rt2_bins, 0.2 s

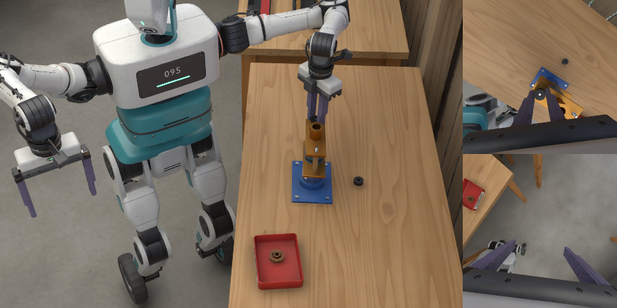R 472 -407 1193, 0 0 -100, 0 -100 0, 128. L 358 348 1031, 0 0 -100, 98 18 0, 29. Camera 1532 -491 2301, -64 31 -70, 45 89 -2

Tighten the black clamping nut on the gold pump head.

0 128 128 128 128 128 128 0 129 128 128 128 128 47 255
